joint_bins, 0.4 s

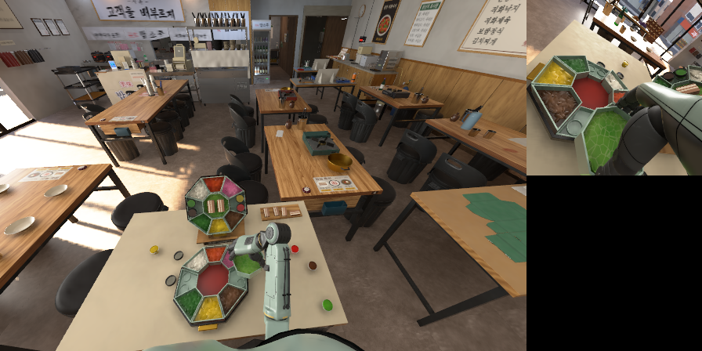R joints -35 4 117 38 -108 -62, 325 319 917, 1 -1 -100, -39 92 -1, 115, tips 19 -17 145, 27 128 148, 5 127 149, -16 127 145. Torso joints 694. Base. Head 38 40. Camera 97 52 1684, 60 47 -64, 61 -79 0

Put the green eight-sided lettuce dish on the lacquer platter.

78 128 128 125 131 135 246 128 128 128 128 128 128 128 128 128 128 128 128 128 128 128 128 128 128
